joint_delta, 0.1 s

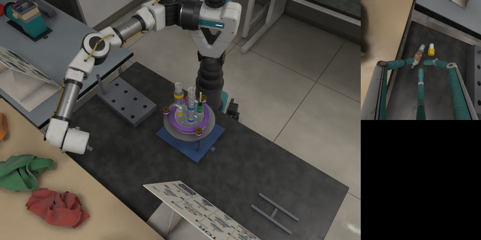R joints 109 30 -128 43 -85 98 44, 654 -447 50, -34 -46 -82, -81 59 0, 27, tips 0 -28 200, 14 8 200, -14 8 200. Torso joints 221. Base. Camera 1116 190 1130, -54 -18 -82, -29 96 -2

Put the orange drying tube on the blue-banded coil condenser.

R500500500500500500500499t500491500i497498500m503498500
